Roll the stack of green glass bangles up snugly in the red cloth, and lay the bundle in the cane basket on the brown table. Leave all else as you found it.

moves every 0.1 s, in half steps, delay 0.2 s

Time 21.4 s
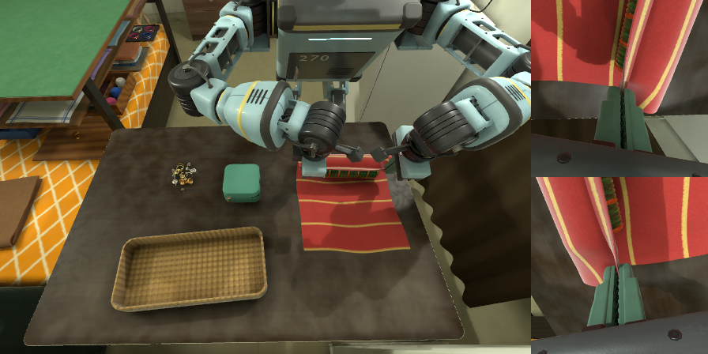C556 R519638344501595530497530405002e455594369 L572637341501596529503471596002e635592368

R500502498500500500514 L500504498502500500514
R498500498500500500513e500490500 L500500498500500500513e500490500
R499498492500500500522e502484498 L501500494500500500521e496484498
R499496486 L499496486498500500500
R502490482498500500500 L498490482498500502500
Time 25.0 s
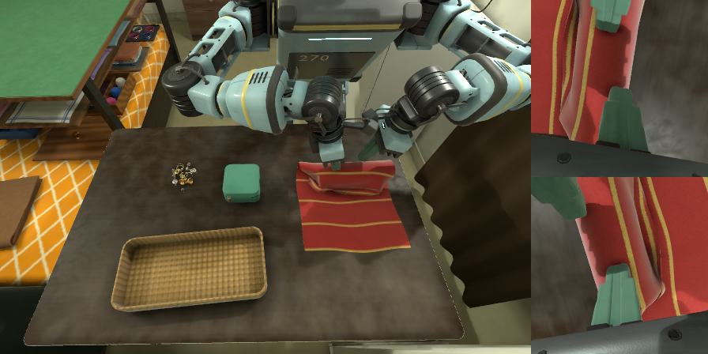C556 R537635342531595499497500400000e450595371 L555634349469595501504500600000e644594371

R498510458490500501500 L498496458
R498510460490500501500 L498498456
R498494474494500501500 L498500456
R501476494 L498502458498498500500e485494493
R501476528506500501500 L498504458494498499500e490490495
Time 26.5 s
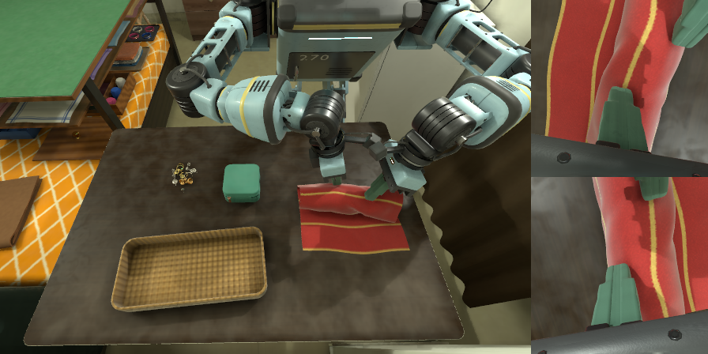C556 R537636332531595493496494400000e452595370 L554634319468593484504518598000e637593368

R498500458488500501500 L503494553514500499500
R498502458488500501500 L502516548514498499500e514504505
R498504458488500501500 L500530524508498501500e506510503
R498506458488500501500 L499522494500500500500e498508500
R498510458488500501500 L499506470492502501500e494502497
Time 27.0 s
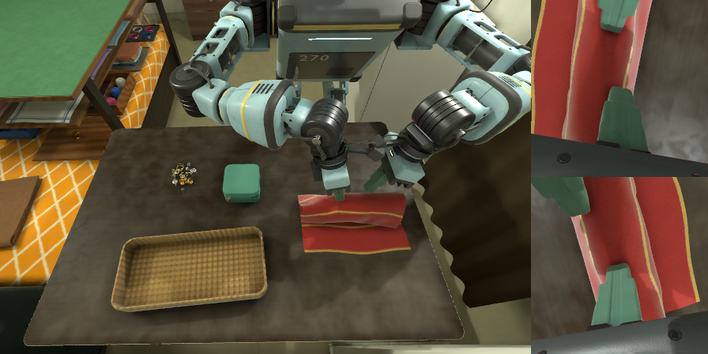C556 R537635320530594483497483402000e455594369 L555634326469595491503511599000e638593369

R498512458488500501500 L498496458488500501500
R496512459488502501500 L498496456488500501500
R496500474 L498496458488500501500
R498486496 L500498458488500501500
R501484528508500501500 L500500458488500501500
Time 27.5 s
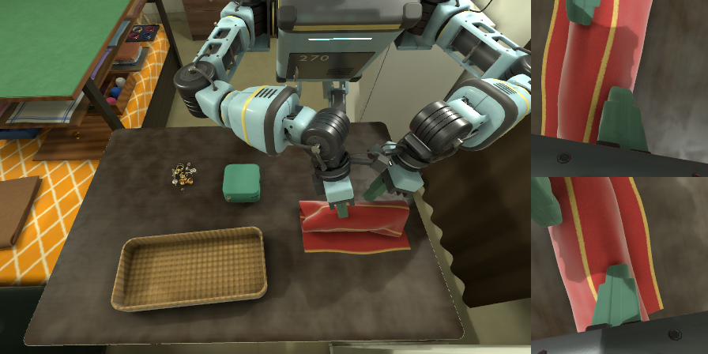C556 R536635309530591472497471404000e457594368 L554636320468594485503517599000e637594368

R501494554516500499500e486490505 L498502458488500499500
R500516546514500499500 L498504458488500499500
R500532524 L498506458488500501500
R501526494500500500500 L500508458488500501500
R499506470494500499500 L500512458488500499500
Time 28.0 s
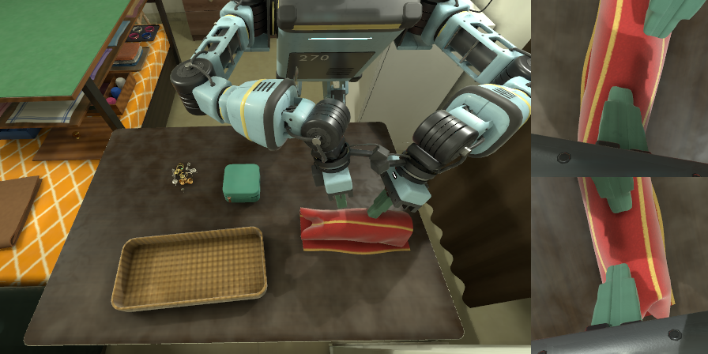C556 R536634316530593478496478403000e456593369 L554635308468591475503528596000e633594367

R500496458488500501500 L500516458488500499500
R500496456488500501500 L500516460490500499500e490502499
R500496456488498501500 L498506474494500499500
R498498456488500501500 L501492494
R498498458488500501500 L505490529508498499500
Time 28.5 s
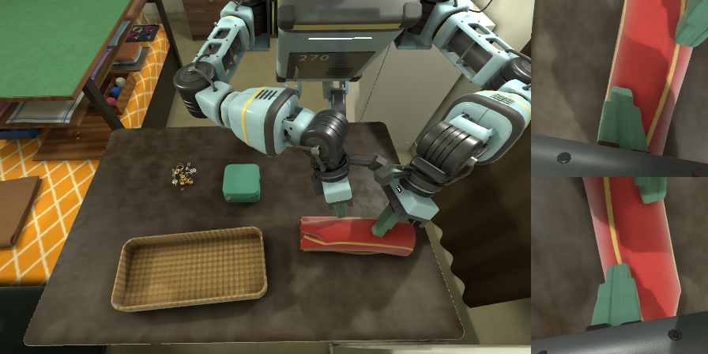C556 R536636310530591472496472404000e458595368 L554634297467587464503539592000e630594366

R498498460486500501500 L511494553516498499500
R500500460486500501500 L513514549514500499500
R498504458488500501500 L512532525508500501500
R498508456490500501500 L507526495500500500500
R498514458490500499500 L501506468492500499500
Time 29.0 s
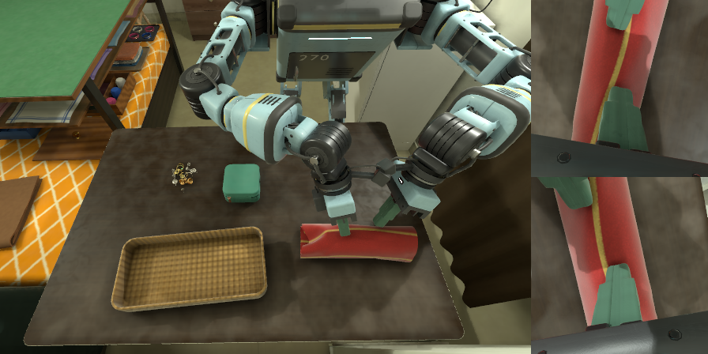C556 R536635298530588462497461408000e461595367 L555633304468590470503533594000e634593367

R498518458 L498496458488502501500
R498516462 L498496458488500501500e486494495
R500502476 L500498456488500501500
R498488496e506486497 L498496456488500501500
R501482528504502500500e484484503 L498498458490500501500
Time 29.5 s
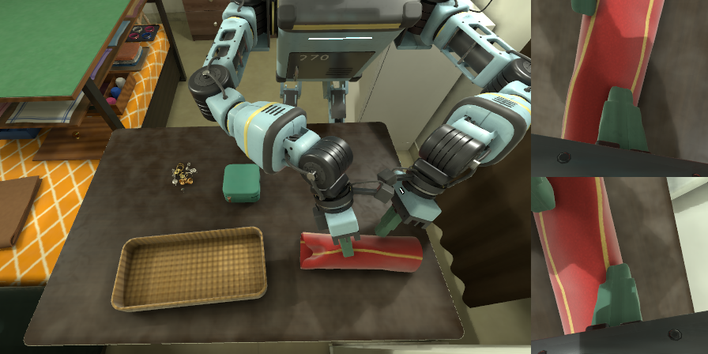C556 R535635287530584456497454411000e466595366 L556636298468588465503538592000e632595367

R501486552504500500500e465488507 L498498462492500499500
R500498540504500500500 L500502476
R499502514
L500504498
hold
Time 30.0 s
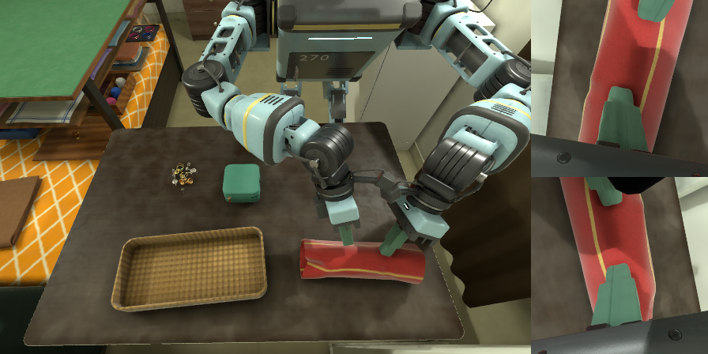C556 R535632293529586458497457410000e462593367 L556635288468585458503546589000e628595365

hold
hold
hold
R504500500502500502514
R506500499502502504535
R508498499502502504500
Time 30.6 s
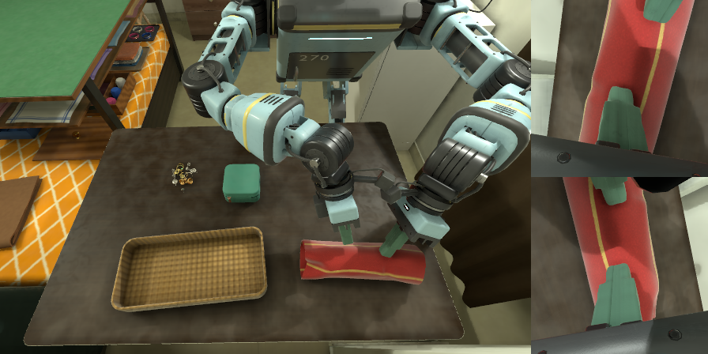C556 R535632293529586458497457410000e462593367 L556635288468585458503546589000e627595365

R508500499504502504536
R508500499503502506500
R510500499503504506528
R510500499503504506500
R508502497503502506521
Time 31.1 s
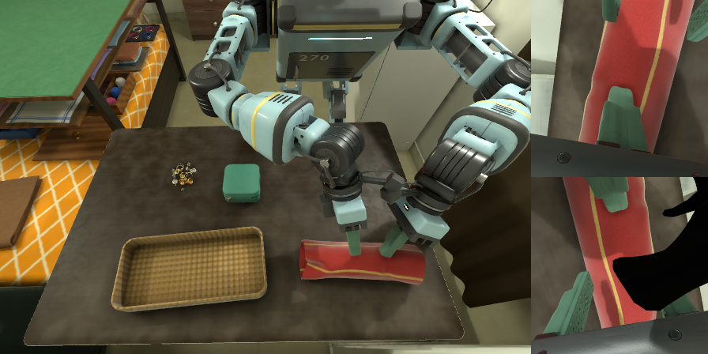C556 R538632293525588460497459409055e467591366 L556635288468585458503546589000e627595365

R506500499504502504500
R506500499504502504515
R504500498
hold
hold
